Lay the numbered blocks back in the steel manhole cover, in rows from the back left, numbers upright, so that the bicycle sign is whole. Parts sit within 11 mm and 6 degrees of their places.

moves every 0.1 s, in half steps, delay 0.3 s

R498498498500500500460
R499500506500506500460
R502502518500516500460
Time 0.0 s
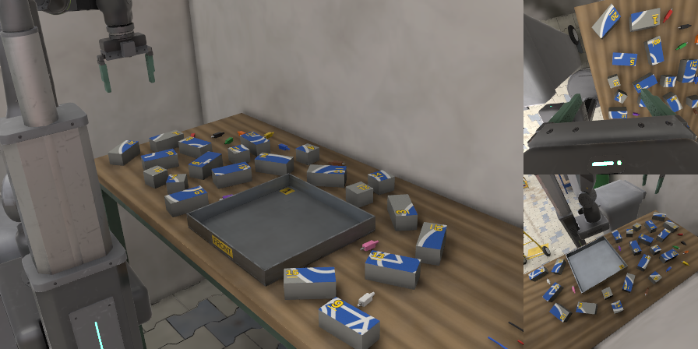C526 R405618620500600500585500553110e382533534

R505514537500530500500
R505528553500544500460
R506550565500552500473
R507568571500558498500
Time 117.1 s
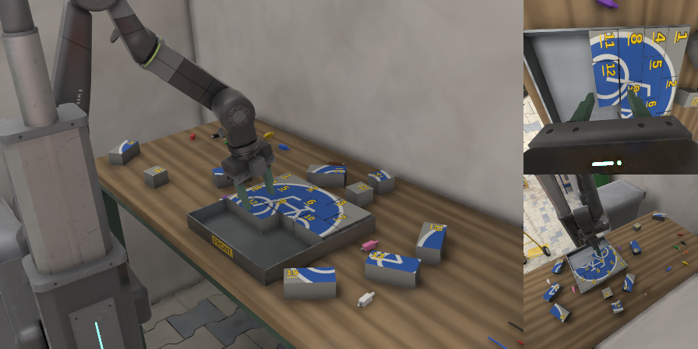C526 R491667542513599511577483562061e422541527

R581496427489484511500
R581498427489482509500
R581500429493482505500
R581500429498484500500
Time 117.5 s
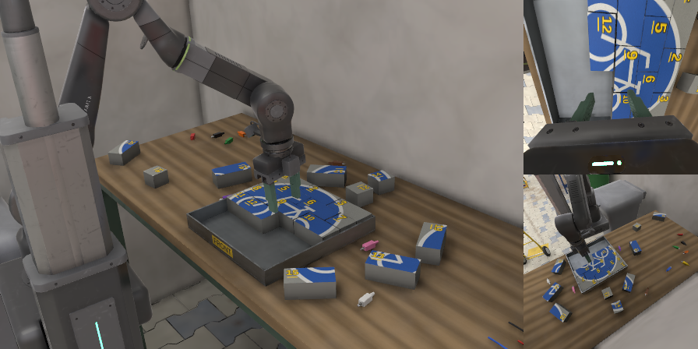C526 R510664525502600503568496573061e436548524

R583500429498484498500
R583500429498482498500
R583504429500482500500
R581506431500484500500
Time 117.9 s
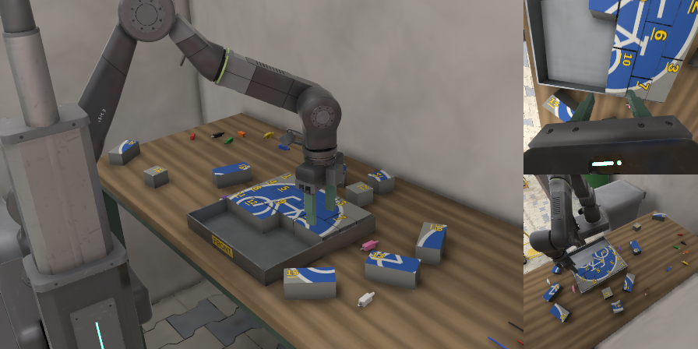C526 R526664511500600501560500580061e450557518

R576508437500486498500
R565508446500486498500
R546506460500490498500
R528504475498494498500
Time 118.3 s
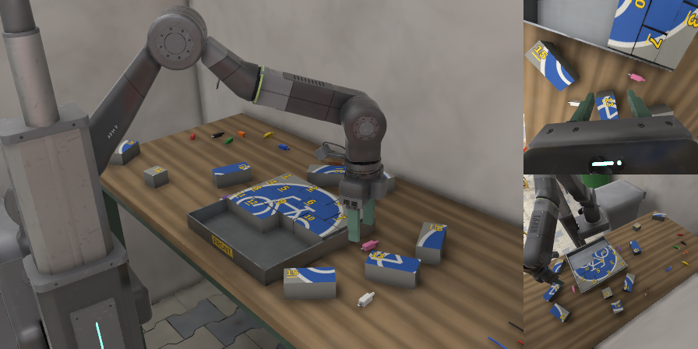C526 R545666496499600500549500587061e463570511

R513502487
hold
hold
hold
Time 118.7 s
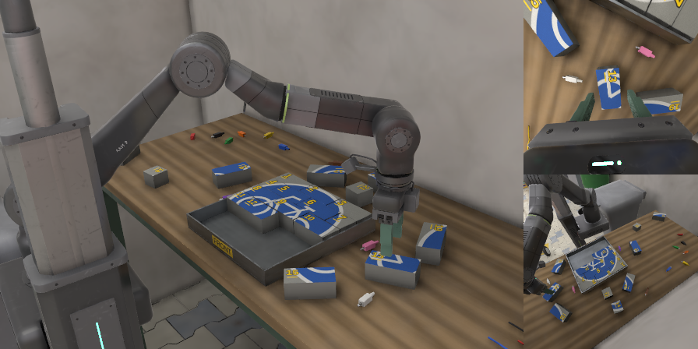C526 R555667488500600500542500591061e469578507

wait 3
R496496502
hold
R498498502
hold
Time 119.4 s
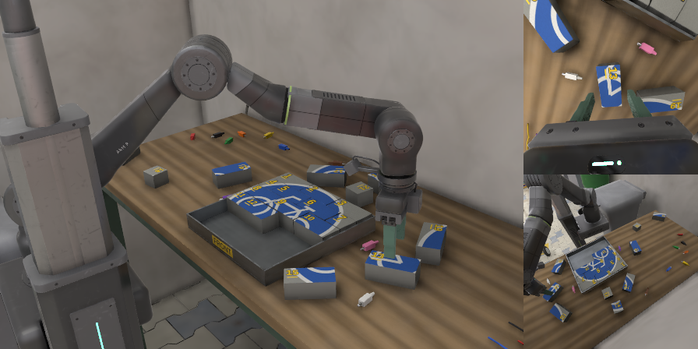C526 R555667488500600500543500590061e469578507

R498502502
R496520500
R494538497
R494546497
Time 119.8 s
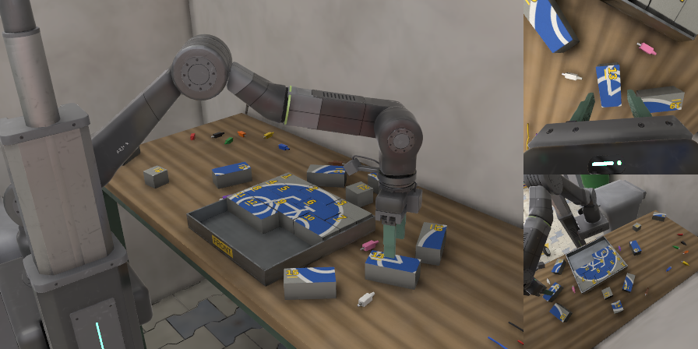C526 R555668488500600500543500590061e469578508

R496540500500500500460
R498526500500500500460
R498510500500500500460
R498500502500500500460
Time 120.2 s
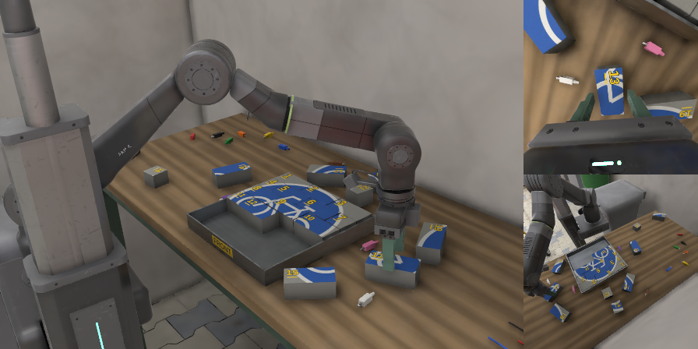C526 R555678488500600500543500590061e471581507

R496500502500500500490
R496500502500500500490
R496500502500500500490
hold
hold
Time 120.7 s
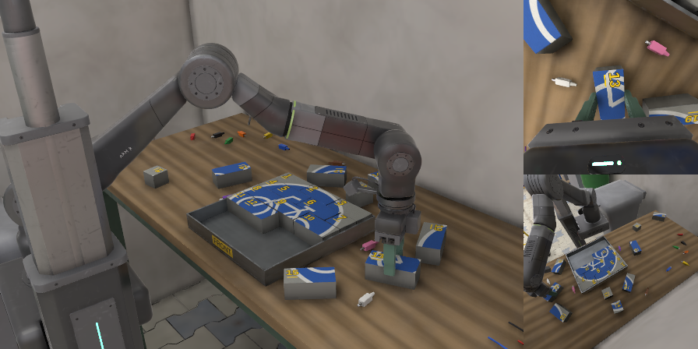C526 R555678488500600500543500590048e472582507

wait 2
R498482500
R498462500
R498440500
R494430501
R483440510500504498500
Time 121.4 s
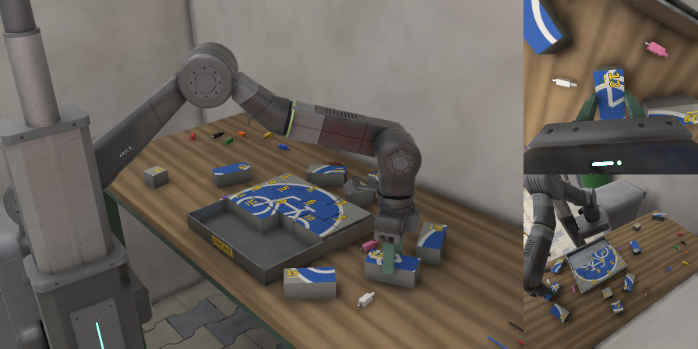C526 R555675488499600500543500590048e471581507

R466458523500508498500
R444470537500512500500
R425476549500518500500
R410482556500522500500
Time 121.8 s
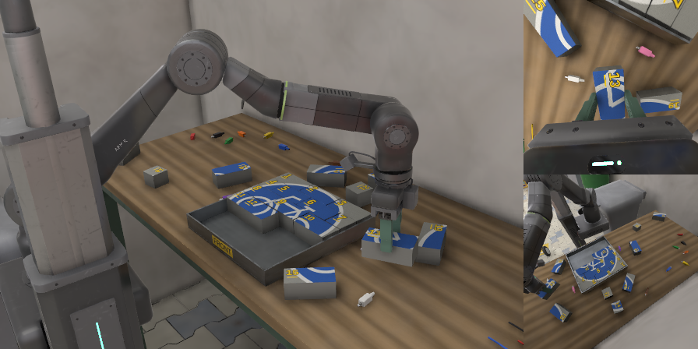C526 R550663491500600500546500589048e465573509

R404490561500524500500
R404494561500524502500
R404498561500522502500
R404500561500522500500
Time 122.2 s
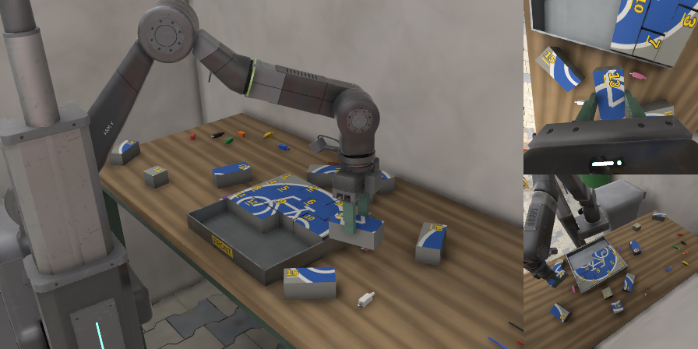C526 R533661502501600500559500581048e451558514

R406502561500524500500
R412504556502522500500
R423506549502518500500
R442504537500514502500
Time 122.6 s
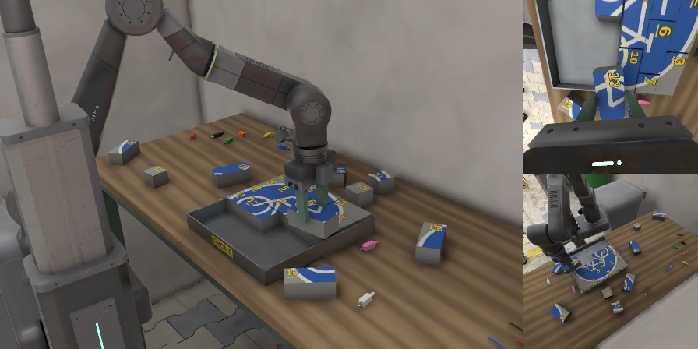C526 R512662515500600500572500569048e437548520

R464504525500508502500
R483500510500504500500
R492498503
hold
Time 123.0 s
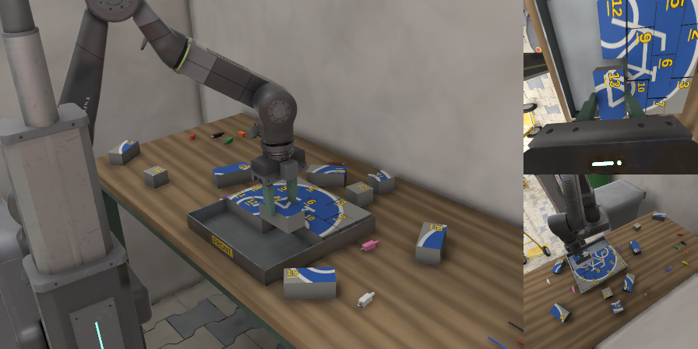C526 R500664523500600500579500561048e430544523

hold
R500504500
R500514500
R500528500
R498538502
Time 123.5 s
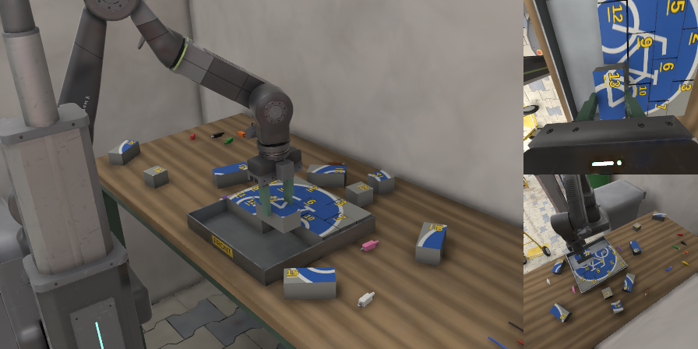C526 R499664524500600500580500560048e430544523

R496540504
R495534506
R496524504
R498518502500500500510
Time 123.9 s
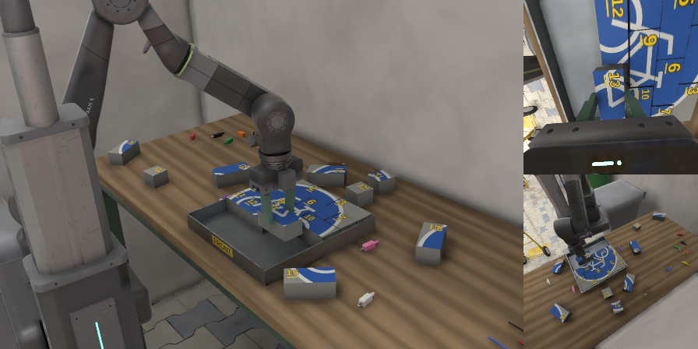C526 R500672524500600500580500560048e435547525

R498508500500500500505
hold
hold
R498498502502500496500
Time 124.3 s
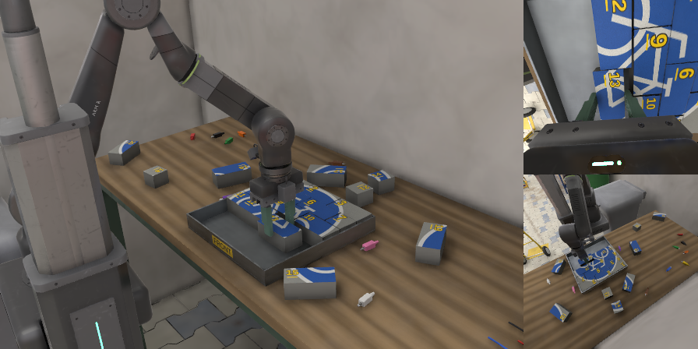C526 R499677525500600500580500560048e438549526

R498492502509500489500
R496488502516500479500
R496486502516500475500
R500488504514500477500
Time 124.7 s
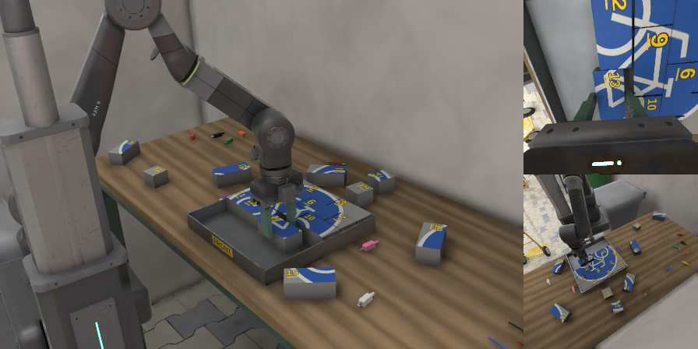C526 R500677525503600503580495560053e436548525

R509492511509500487500
R517496516
R515498513
hold
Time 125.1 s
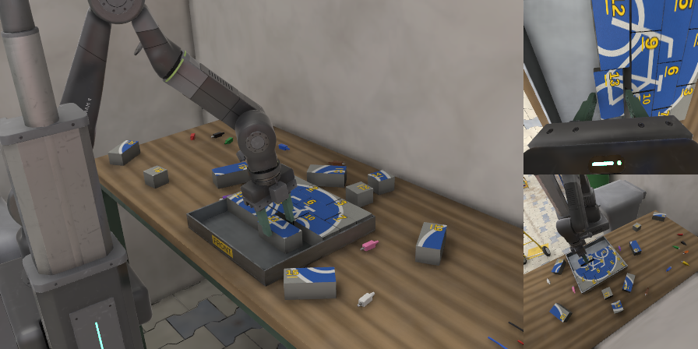C526 R500675525518597513578478559054e432545522

hold
hold
R496482500
R498468502502502500507
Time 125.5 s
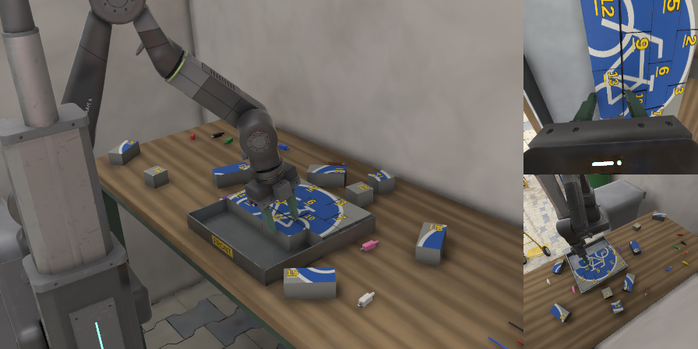C526 R502674527518597513578478559054e432545523

R509462511501510506500
R524466524499524514500
R548474547500540518500
R564480562502554518500
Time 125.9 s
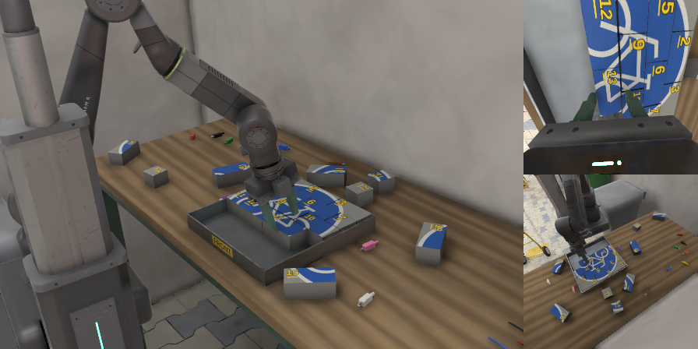C526 R503669528517598514580478556053e430544522

R577486574504564516500
R583492580507570515500
R585496580511572515500
R587498582511572513500
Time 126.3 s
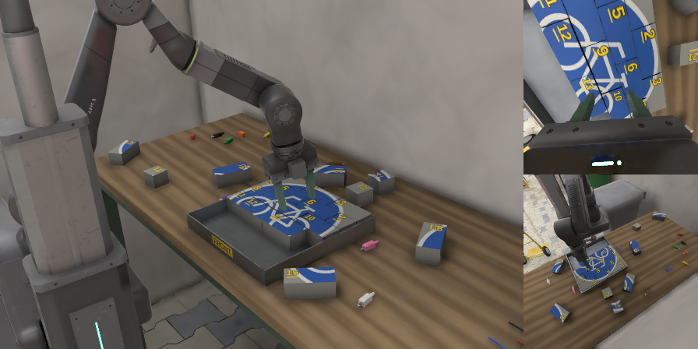C526 R514665538508599510595489528061e438550529

R589500581507574507500
R589500581504574500500
R589502579500574498500
R589506577500572498500
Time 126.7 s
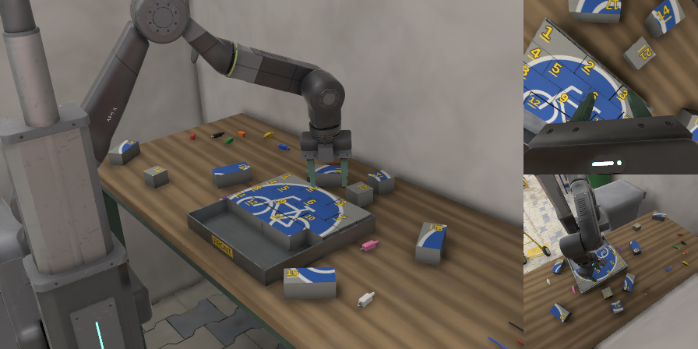C526 R534664556504599513596500473061e452563538

R584508572500566498500
R572508563500558498500
R550506545500544498500
R531506529502528496500
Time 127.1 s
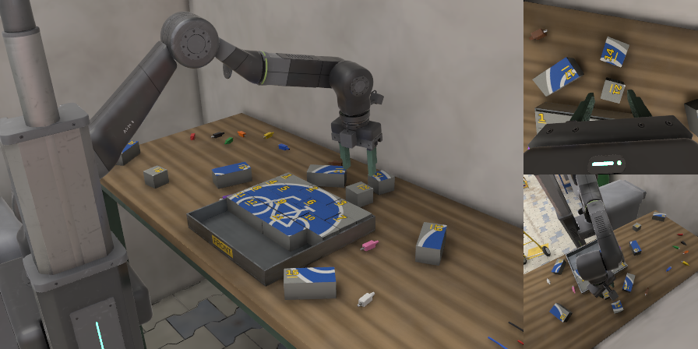C526 R554666573510599510568500427061e463581548

R515500513502514498500
hold
R498498500500500498500
hold
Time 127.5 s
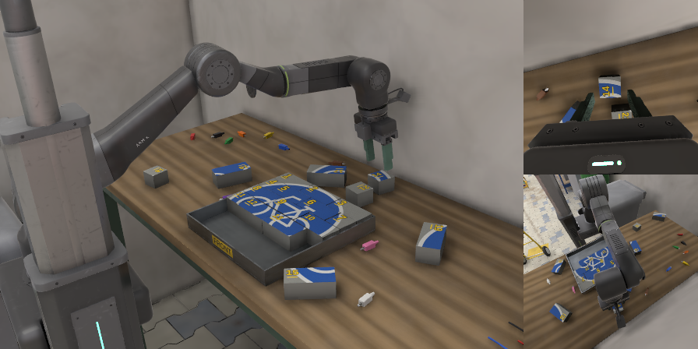C526 R564667582513599506545500411061e468594554

hold
R498518502
R498538504
R496546504
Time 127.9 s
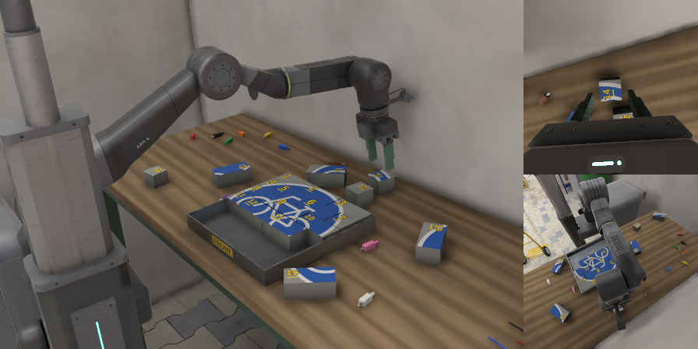C526 R564667582514599506544500410061e468594554

R496542502500500500460
R496526500500500500460
R498512500500500500460
hold
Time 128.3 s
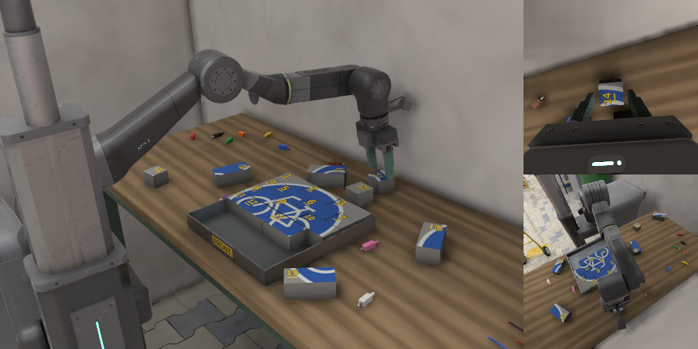C526 R564677583513599506544500410061e469597554

R496500500500500500490
R496500500500500500490
R496500500500500500490
hold
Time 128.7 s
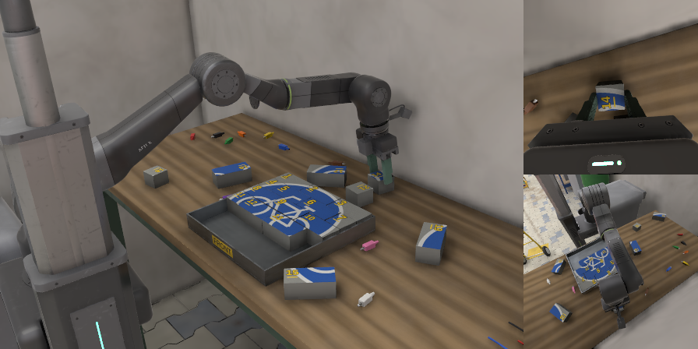C526 R565678582513599507544500410048e469598554

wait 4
R496482500
R496462500
R498440502
R496432498
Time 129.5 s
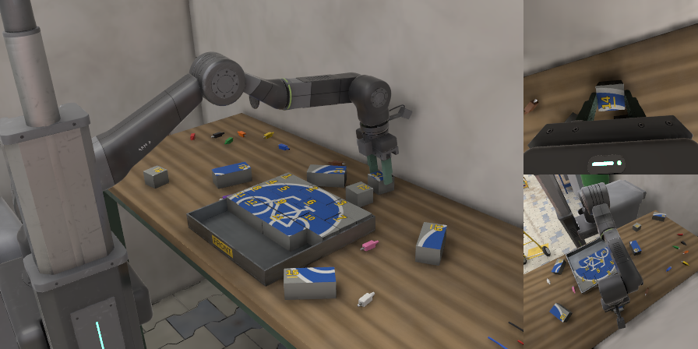C526 R564677582513599507544500410048e469597554

R486442483500508500500
R471460463500520500500
R453472439500534500500
R437478420498544500500
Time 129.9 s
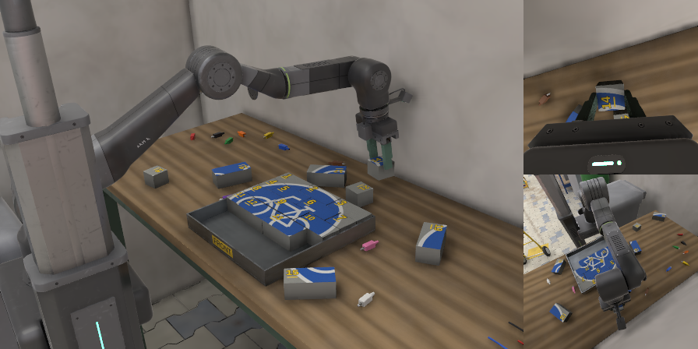C526 R563665581513599506542500409048e467591553

R427484405498550500500
R423490398500554500500
R422494394500558500500
R419498396500558500500
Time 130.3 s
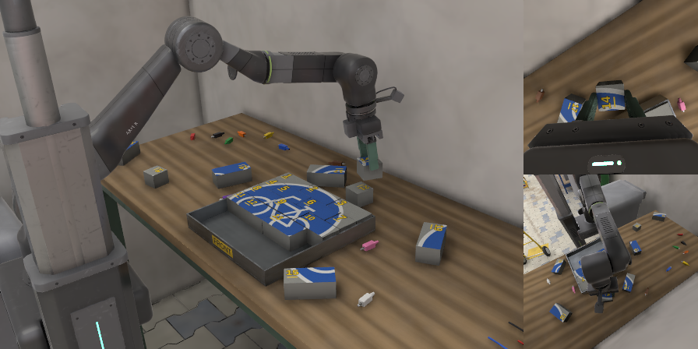C526 R551661564515599502512500401048e457571544

R419498396498556500500
R419498396498556502500
R419502396500558502500
R421504398500556500500
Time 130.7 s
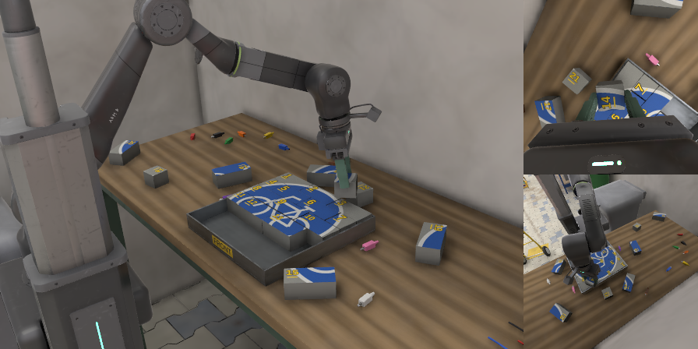C526 R534661541515599496469500405048e446556533

R426506407498552500500
R435506420498546500500
R453508441500534500500
R470506461500520500500
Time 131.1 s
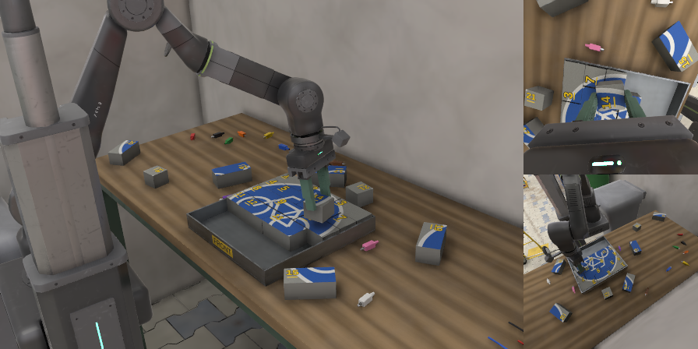C526 R518662519511599490433500426048e437548524

R484502480500510502500
hold
R498496502498500500500
hold
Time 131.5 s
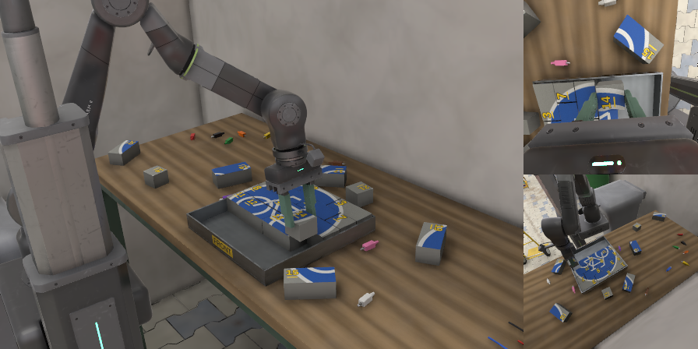C526 R510664509509599488420500440048e434546520

hold
R498506502
R500518502
R500530502
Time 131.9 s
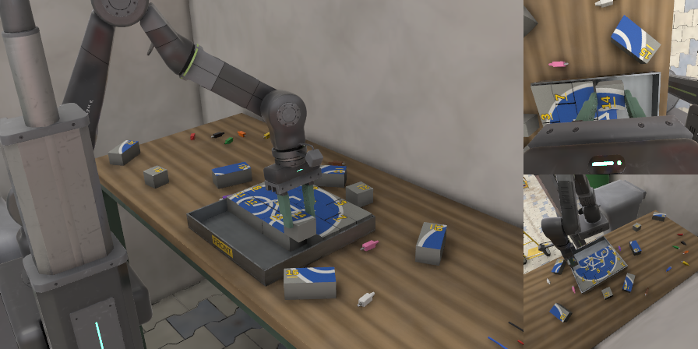C526 R510664509509599488420500440048e434546520

R500538502
R498540502
R498536502
R498526502
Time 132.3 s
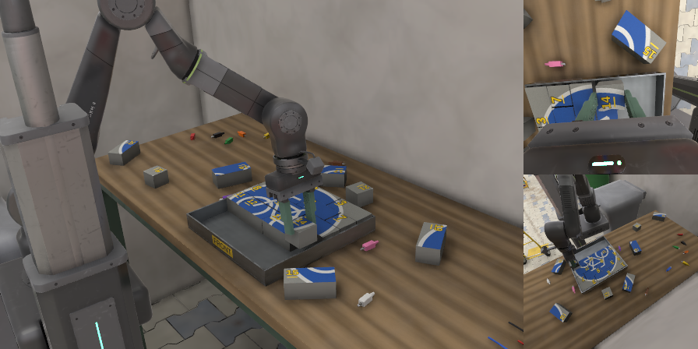C526 R511670509509599488420499440048e438549521

R498518500502500500510
R498508500502500498505
R498500500500500498500
hold
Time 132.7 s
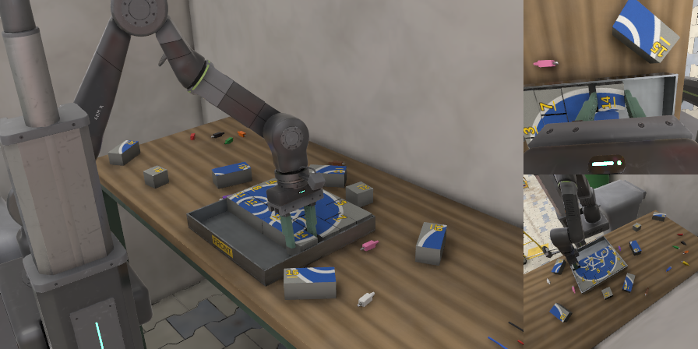C526 R511677510508599488420500440048e442552522

hold
hold
R496498502502500498500
R496492502509498489500
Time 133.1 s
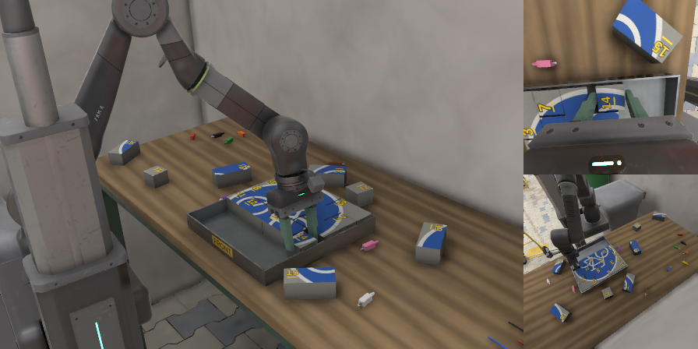C526 R511677510509599488420500440053e442552522

R496488502516496477500
R498486502521494472500
R501488506518494476500
R509492511509498485500
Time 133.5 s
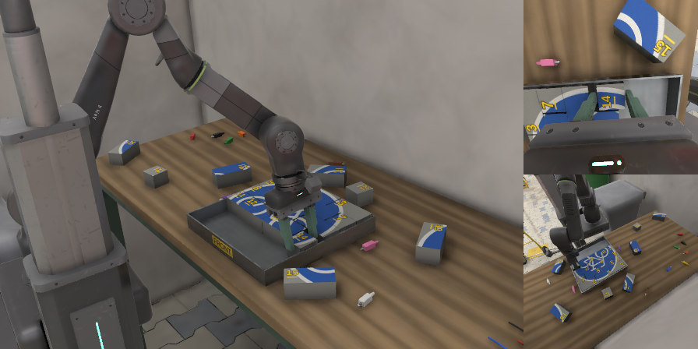C526 R511676510518598495422511439053e439549520

R515496513
R511498511
hold
hold
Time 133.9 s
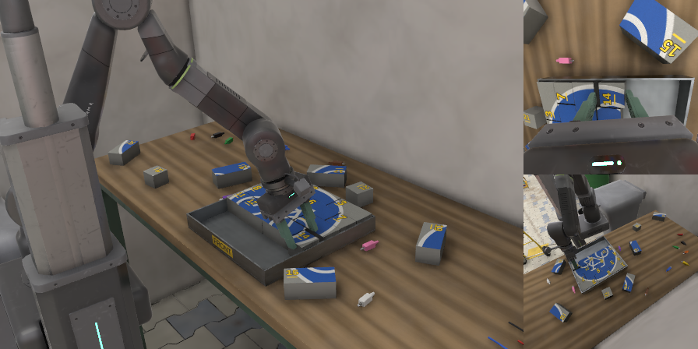C526 R513674512529596504425525439053e437547518

hold
R496484500
R494468495500498502507
R493462485499488508500
R495466471499476516500
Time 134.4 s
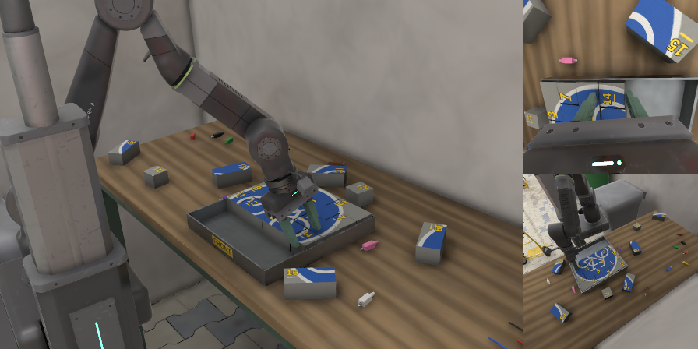C526 R514673512529596504425525439053e436547518

R497472451496462520500
R498480434494448520500
R497492421490438517500
R498502417489434515500
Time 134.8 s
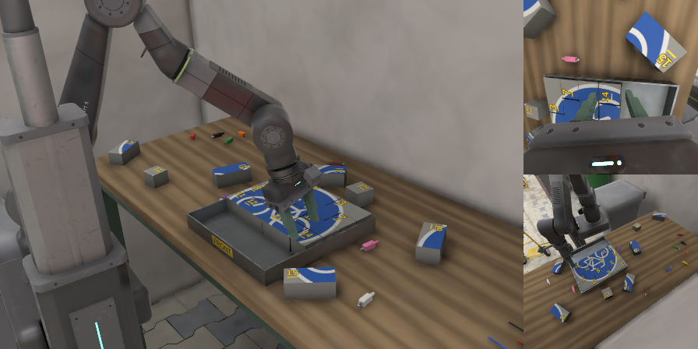C526 R513666506519598506435517426060e434546514

R497506421487436515500
R499508430487444513500
R499508448491460507500
R499504468496474502500
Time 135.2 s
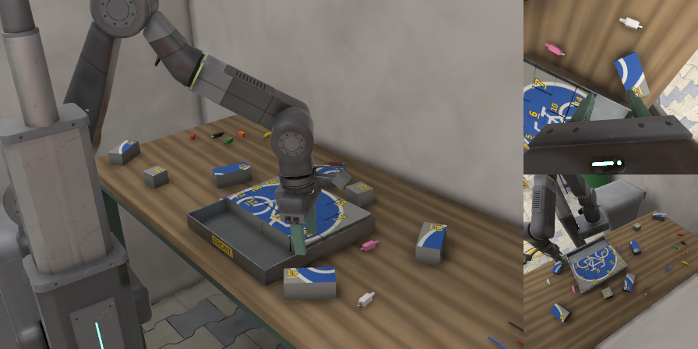C526 R513666488504600504475505403060e441550507

R498502484498486500500
hold
hold
hold
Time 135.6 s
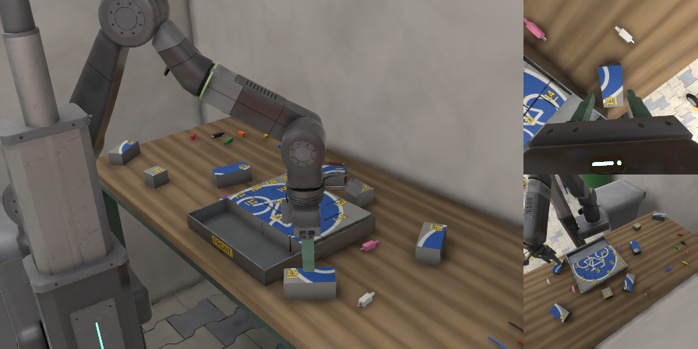C526 R513667480500600500498500400060e443552504

R498520502500502500500
R498540504
R498546504
R498540502500500500460
R498526500500500500460
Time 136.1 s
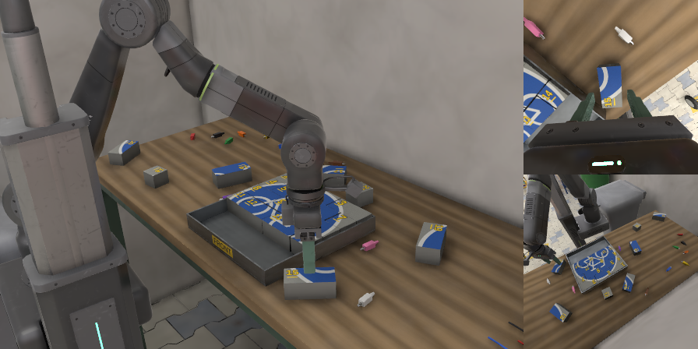C526 R513670480500600500497500400060e446554504

R498512500500500500460
R498502500500500498460
R498500502500500498490
R498500502500500498490
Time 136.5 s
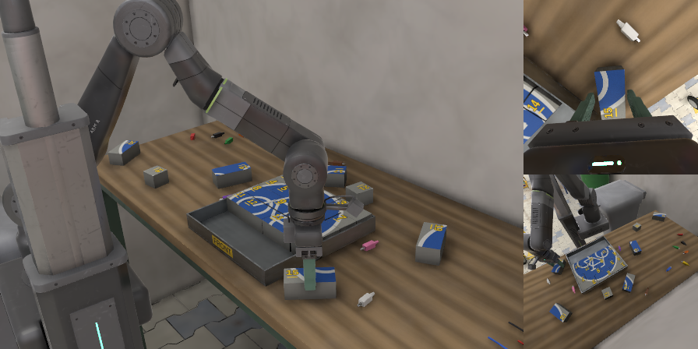C526 R513678480499600500497500400048e449556503

R498500502498500500490
hold
hold
hold
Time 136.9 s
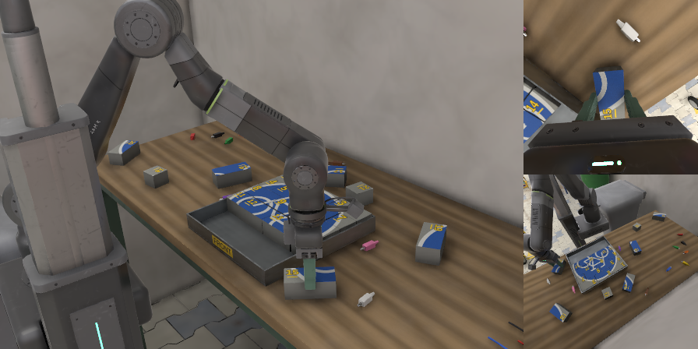C526 R513678480499600500497500400048e449556503

R498482502
R498462502
R498440500500500498500
R494430501500502498500
R487440515500506500500
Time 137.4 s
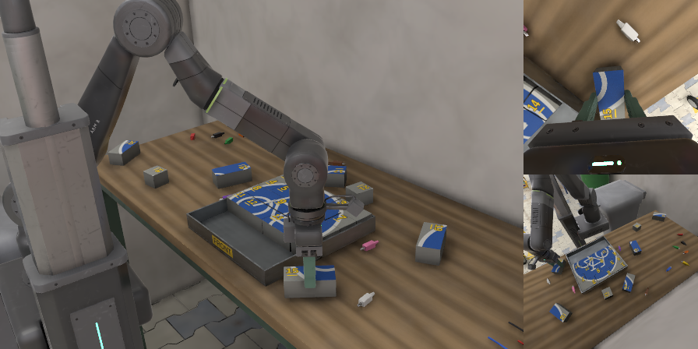C526 R513673480499600500497500400048e447555504

R475460534500512500500
R461474557500522500500
R447476575500528500500
R437484589500532500500
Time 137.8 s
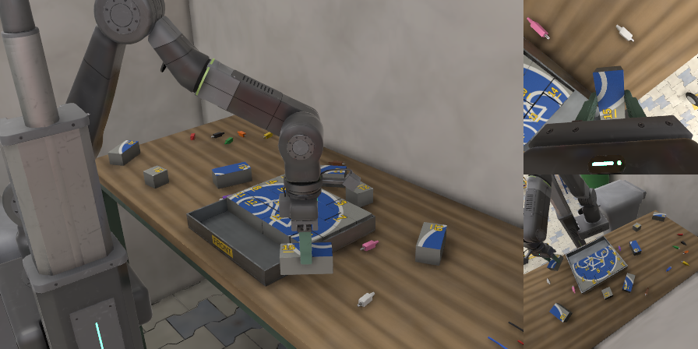C526 R511663484500600500492500400048e440549506

R431490592500536500500
R431494594500536500500
R431496596502536500500
R431498596502538500500
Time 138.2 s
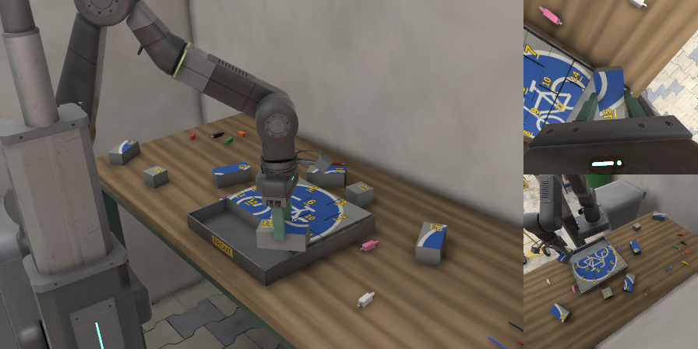C526 R498660502500600499468499405048e428542514

R431498596500538500500
R433500596500536500500
R433504594500536500500
R438506587502534500500
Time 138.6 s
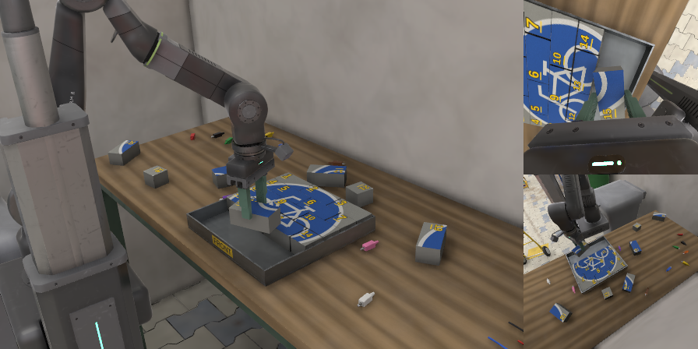C526 R483661523500600500443500418048e416538521

R445506575502528500500
R461506557500520500500
R472504538500514500500
R486502519
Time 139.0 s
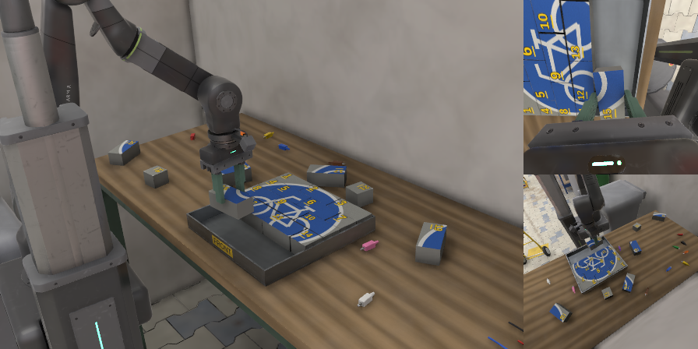C526 R470662542500600500424500435048e409536526

hold
hold
hold
hold
